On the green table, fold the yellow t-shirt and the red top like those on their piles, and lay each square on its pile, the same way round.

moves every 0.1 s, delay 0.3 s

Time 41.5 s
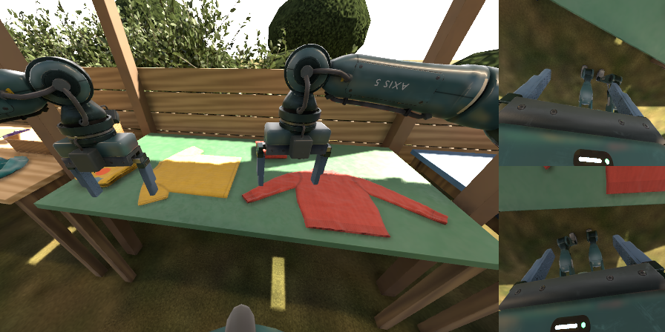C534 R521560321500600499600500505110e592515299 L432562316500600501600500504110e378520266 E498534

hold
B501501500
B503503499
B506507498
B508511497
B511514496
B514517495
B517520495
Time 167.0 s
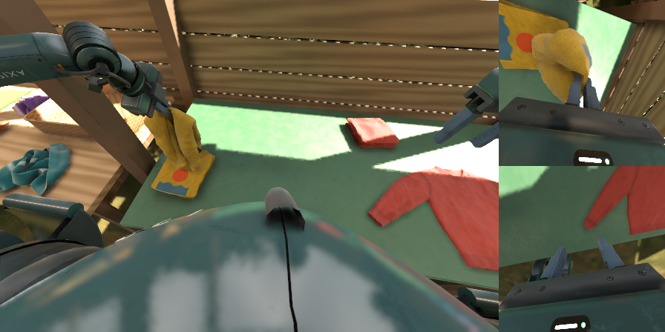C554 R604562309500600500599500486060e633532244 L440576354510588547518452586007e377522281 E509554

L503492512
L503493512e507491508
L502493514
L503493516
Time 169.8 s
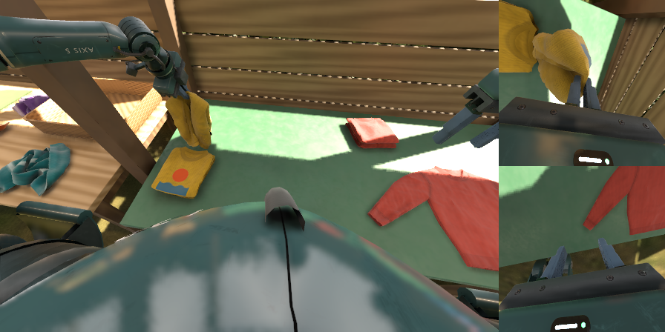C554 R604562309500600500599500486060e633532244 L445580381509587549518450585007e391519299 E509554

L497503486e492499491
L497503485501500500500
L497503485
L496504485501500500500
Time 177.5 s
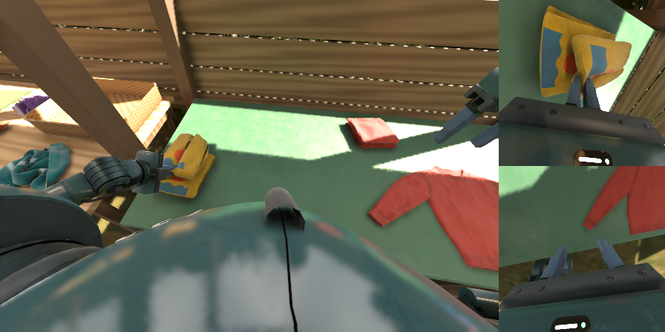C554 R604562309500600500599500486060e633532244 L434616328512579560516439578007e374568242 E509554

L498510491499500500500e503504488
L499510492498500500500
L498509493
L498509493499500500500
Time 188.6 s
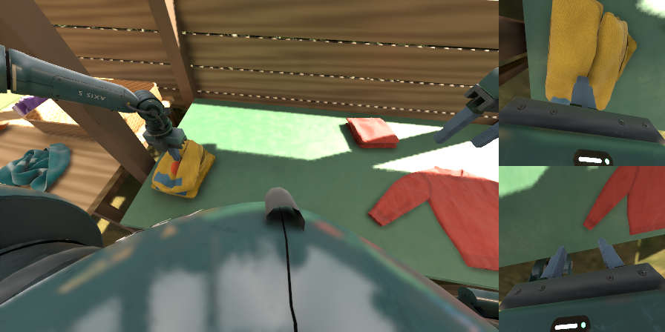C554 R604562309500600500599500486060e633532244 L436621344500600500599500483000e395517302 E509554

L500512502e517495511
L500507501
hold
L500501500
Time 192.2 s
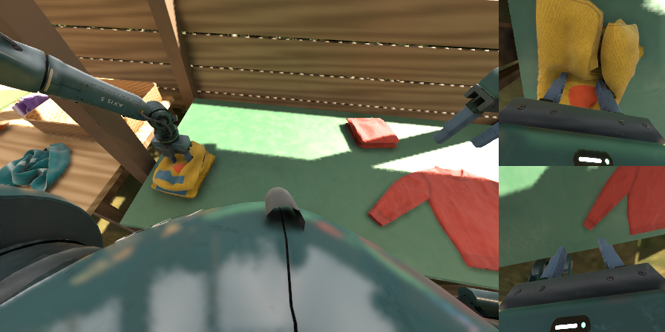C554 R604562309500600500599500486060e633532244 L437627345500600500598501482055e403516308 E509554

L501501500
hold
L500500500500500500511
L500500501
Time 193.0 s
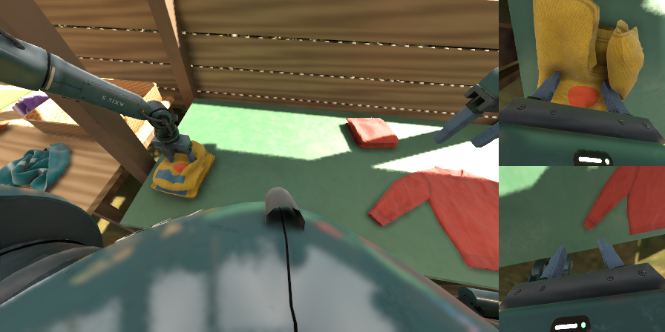C554 R604562309500600500599500486060e633532244 L437627346499600500598501482076e403516308 E509554

hold
hold
hold
hold
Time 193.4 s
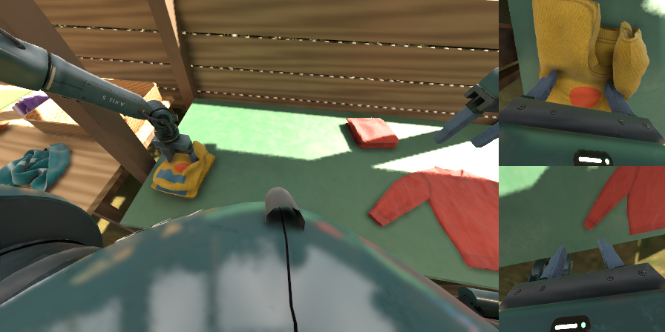C554 R604562309500600500599500486060e633532244 L437627346499600500598501482088e404516308 E509554

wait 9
L500501500
hold
hold
hold
hold
L500500500500500500511
hold
L501500501500500500521
Le504498502
L501500501
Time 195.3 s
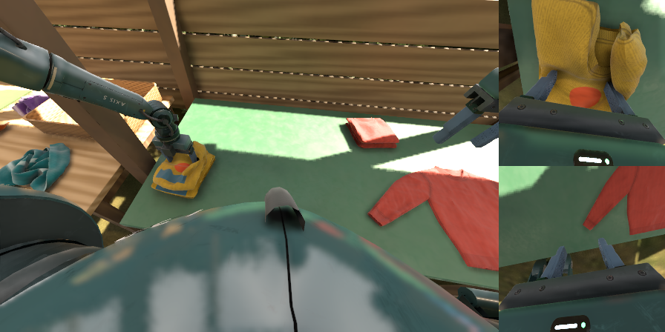C554 R604562309500600500599500486060e633532244 L437627346499600500598501482103e404516308 E509554

hold
hold
hold
hold
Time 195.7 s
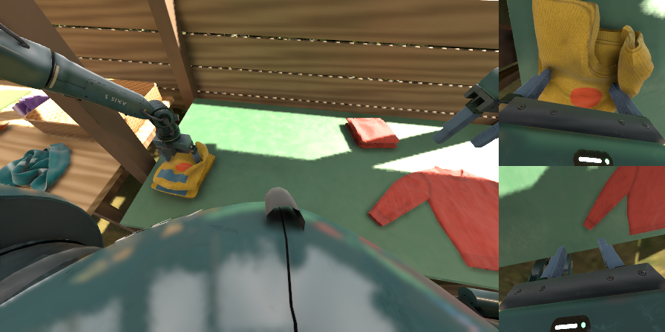C554 R604562309500600500599500486060e633532244 L437627346499600500598501482110e405515309 E509554

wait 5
L500498501501500500500
L501495501502500500500
L501494501503500500500
L501494502504500501500
L502493503504500501500
L502494502504500501500e498495497
L502495502504500501500e497498497
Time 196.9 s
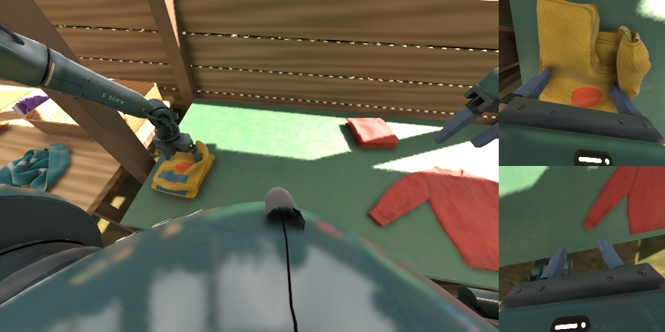C554 R604562309500600500599500486060e633532244 L438625347499600504598502482110e405513308 E509554

L503495502504499501500e500498499
L506496503504499501500e501498500
L510496503504500501500e503500502
L513497503504500502500e503502503
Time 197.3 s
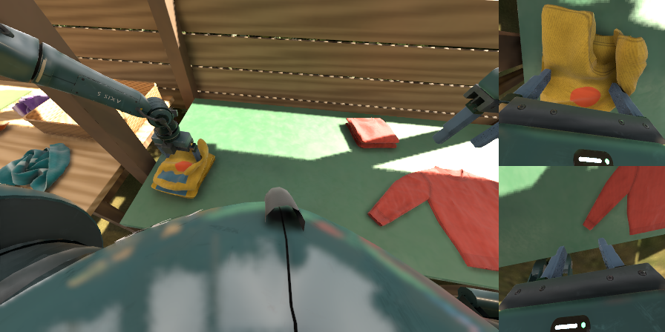C554 R604562309500600500599500486060e633531244 L439622348497599510598504483110e405511307 E509554

L515497502504500502500e506501504
L516499501504500501500e506502504
L515499502504500501500e504505504
L513499501e504505504
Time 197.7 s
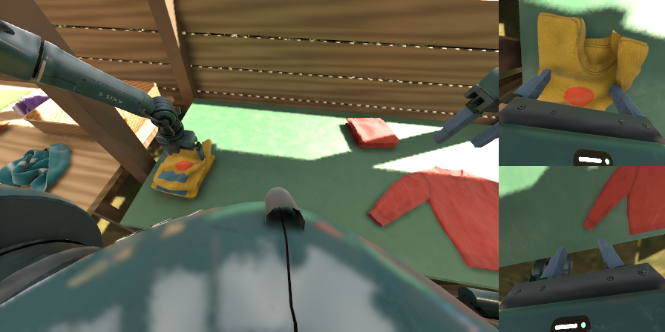C554 R604562309500600500599500486060e633532244 L443621349495599516598508484110e406511308 E509554

L512500500501500500500
L511501500
L510500501
L509501501
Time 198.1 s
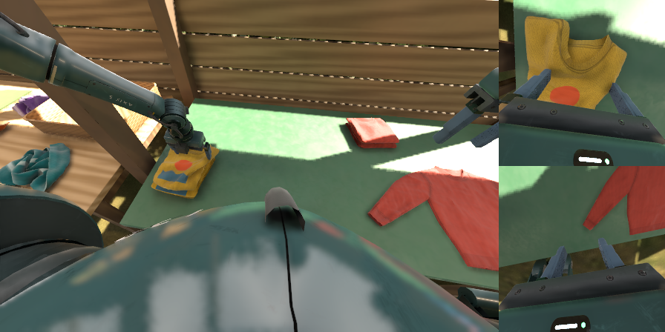C554 R604562309500600500599500486060e633532244 L449620349494598521598510484110e409513310 E509554

L508501500
L507501500
L505499500
L503494499500499500500
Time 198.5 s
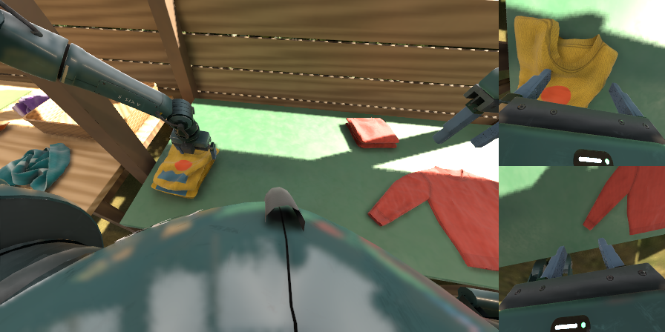C554 R604562309500600500599500486060e633532244 L454620350494598521598510484110e412513312 E509554

L502489499
L501486499500499500500
L500484499500499500500
L500482498500498500500
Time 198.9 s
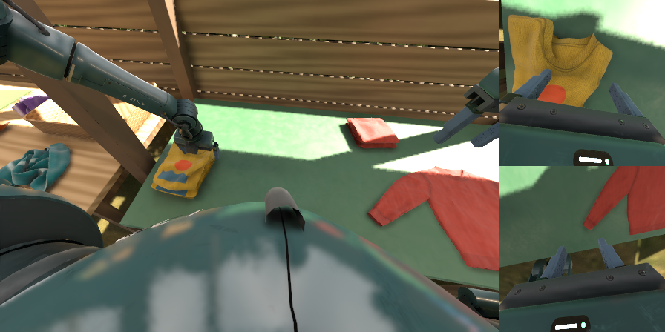C554 R604562309500600500599500486060e633532244 L456619349494598521598510485110e413511312 E509554

L499480497
L498479496497498499500
L497478495495498498500
L494478494495498498500
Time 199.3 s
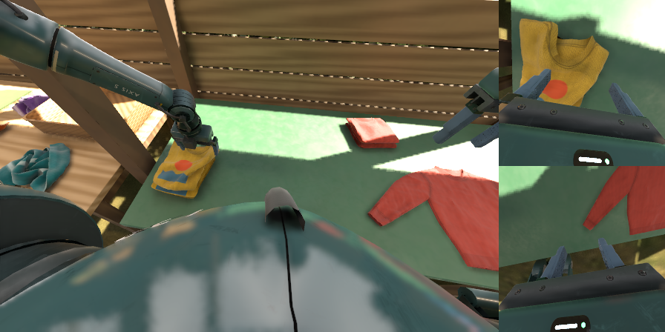C554 R604562309500600500599500486060e633532244 L456610348493598521599510487110e411506309 E509554

L492478493494498498500
L489478491494497497500e480498485
L487479491495497497500e479499484
L486482490495498498500e482499485
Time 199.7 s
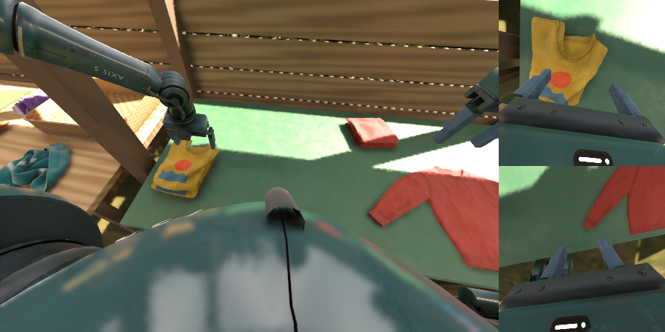C554 R604562309500600500599500486060e633532244 L454602346495599515599506490110e405503303 E509554

L486484491495498499500e484500486
L487487491495498499500e486501487
L487489492496499499500
L488490492497499499500
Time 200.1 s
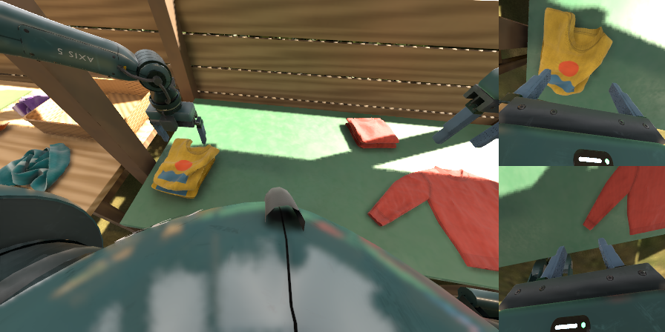C554 R604562309500600500599500486060e633532244 L448593342498600507600502493110e396503296 E509554

L490491493497499499500
L494495496
hold
hold
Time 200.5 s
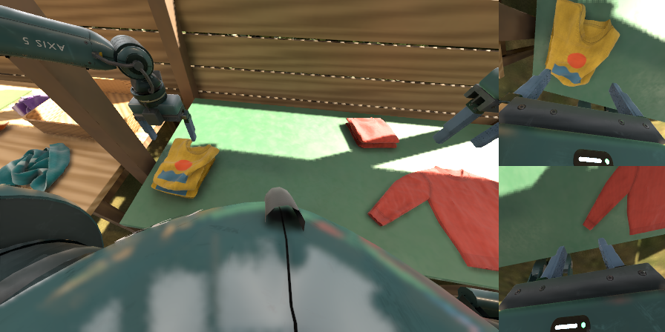C554 R604562309500600500599500486060e633532244 L442588338500600501600500495110e391503291 E509554

L498505497501500500492
L496509493501501500481
L495511491501502500500
L495512491502503500482
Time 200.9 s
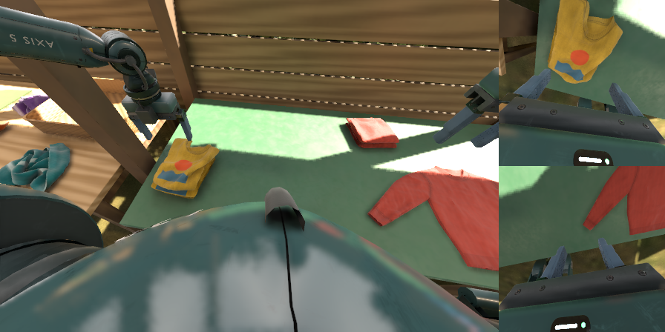C554 R604562309500600500599500486060e633531244 L441587338500600500600500495109e390503290 E509554

L495513491502503500500
L495515490502503500481
L494518490502503499500
L494519490502503500476
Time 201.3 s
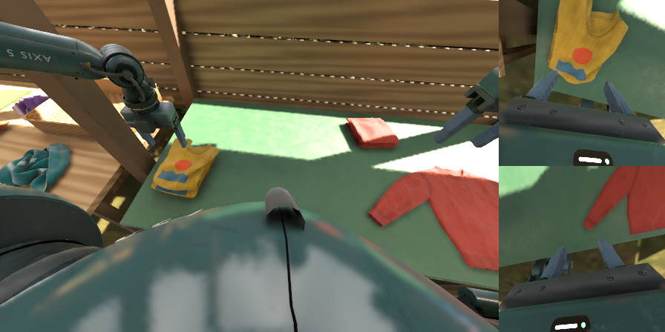C554 R604562309500600500599500486060e633532244 L439592334500600503600500492078e387506288 E509554

L494521490503504500500
L495522490503504500475
L495523491503504500500
L496523492502504500489
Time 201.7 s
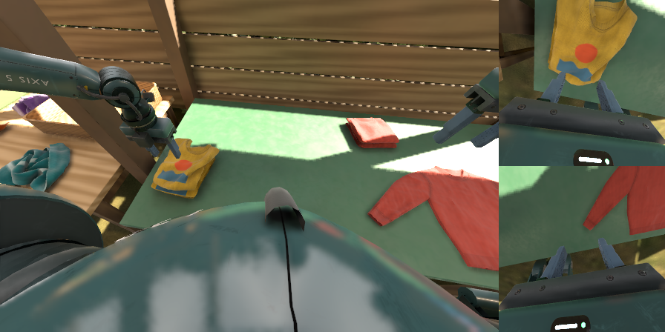C554 R604562309500600500599500486060e633531244 L437600330501600506599500487050e384509286 E509554

L497523493501502500500
L497521495
L498520496
L498519497500500500495
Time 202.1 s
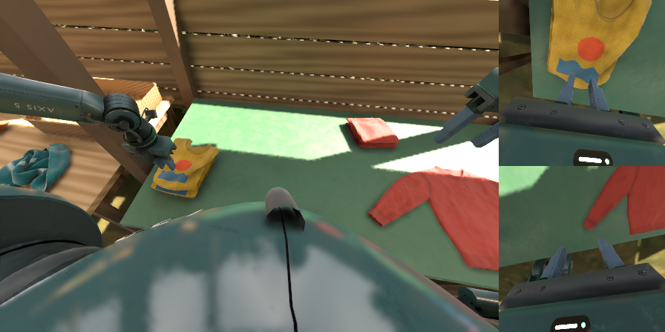C554 R604562309500600500599500486060e633532244 L435611326502600509598500481026e382513287 E509554

L498517498
L499515498
L500514498e506501509
L500512499e508498510
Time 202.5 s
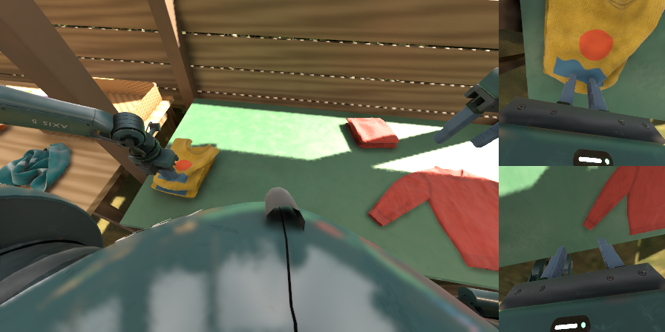C554 R604562309500600500599500486060e633532244 L434620324502600509598500481021e384516290 E509554

L500507500500500500497e505499506
L499502500500500500508e501500501
Le499499499
hold
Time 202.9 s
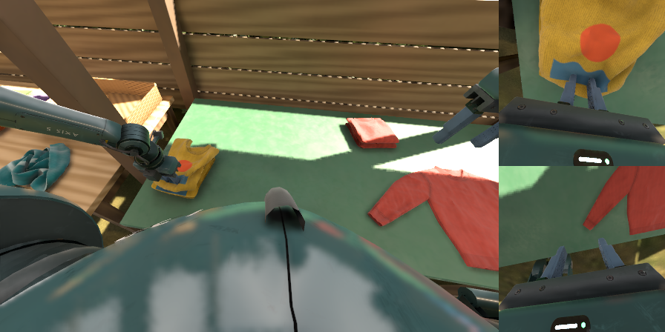C554 R604562309500600500599500486060e633532244 L434625324502600509598500481018e386517293 E509554

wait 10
L500501500
hold
L500501500
L500501500
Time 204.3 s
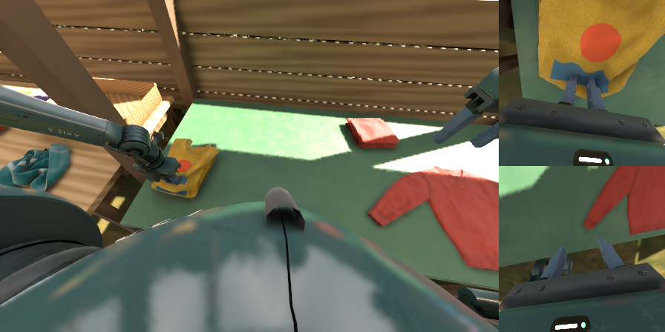C554 R604562309500600500599500486060e633532244 L434625324502600509598500481019e386517293 E509554

L500501500
L500501500
L500501500
L500501500
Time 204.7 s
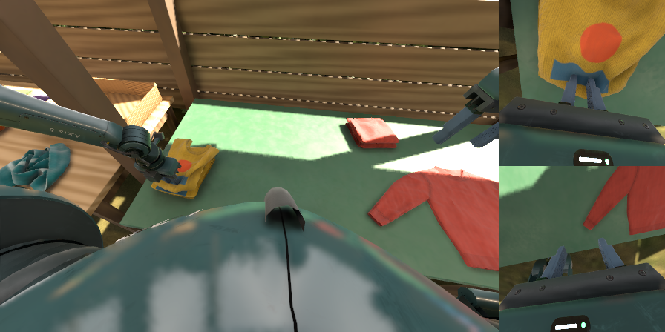C554 R604562309500600500599500486060e633532244 L434626324502600509598500481019e386517294 E509554

L500501500
L500501500500500500516
L500501500
L500501500
L500501500
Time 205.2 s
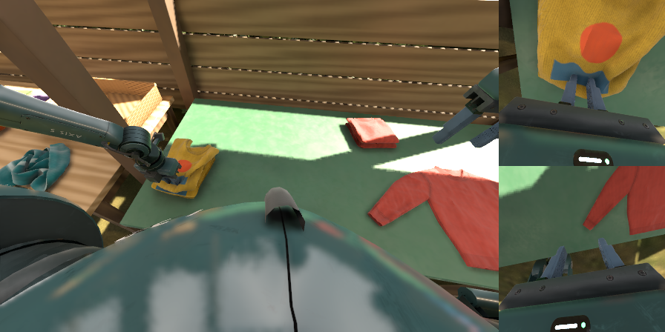C554 R604562309500600500599500486060e633532244 L434626324502600509598500481020e387517294 E509554

L500501500500500500515
L500501500
L500501500
L500501500
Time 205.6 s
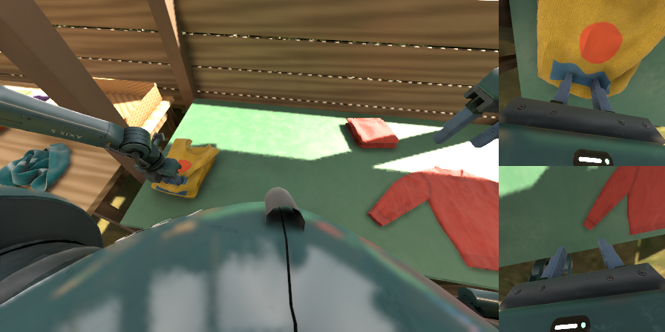C554 R604562309500600500599500486060e633532244 L434626324502600509598500481048e387517294 E509554

L500501500
L500502500
L500502500500500500515
hold
hold
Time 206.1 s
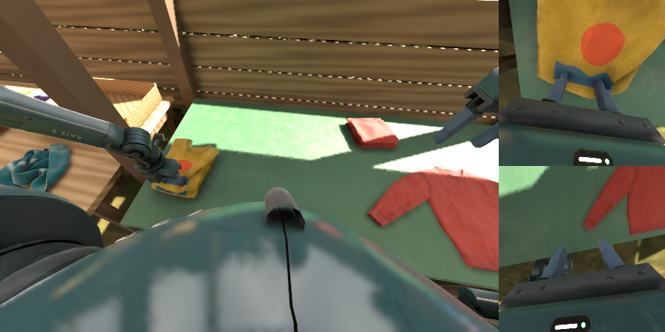C554 R604562309500600500599500486060e633532244 L434627324502600509598500481050e387518294 E509554

hold
L500501500500500500515
hold
L499501499
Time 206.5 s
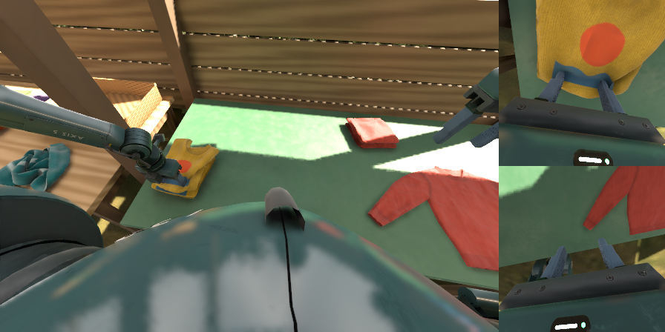C554 R604562309500600500599500486060e633532244 L434627324502600509598500481065e387518294 E509554

L500501499
L500501500500500500516
L500501500
hold
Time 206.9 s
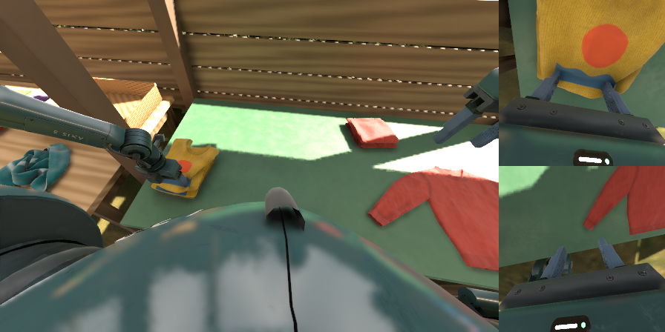C554 R604562309500600500599500486060e633532244 L433627323502600510598500481079e387518294 E509554

hold
L500501499500500500515
hold
hold
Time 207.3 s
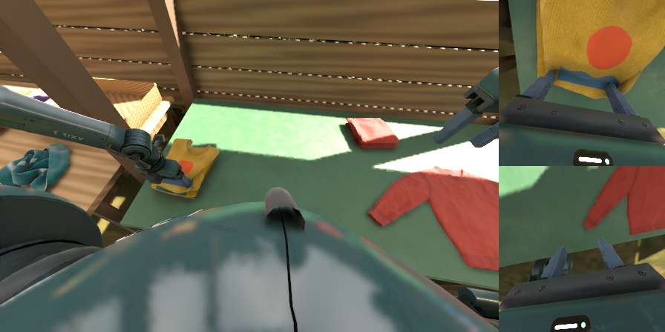C554 R604562309500600500599500486060e633532244 L433628323502600510598500481095e387518294 E509554

L500500500
hold
hold
hold
hold
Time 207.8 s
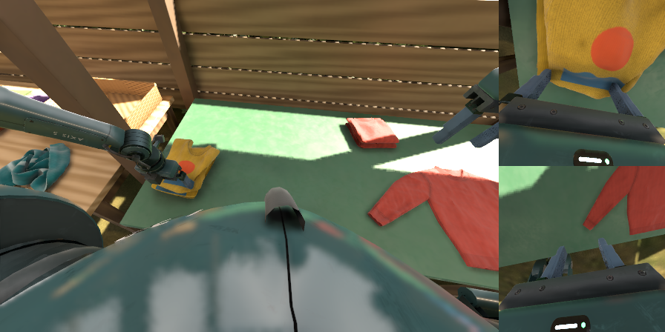C554 R604562309500600500599500486060e633532244 L433628323502600510598500481109e387518294 E509554

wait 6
L500495500500500500497
L501489500500500500491
L501485501
L500485503500500500495
L500485503
L500485503500500499493
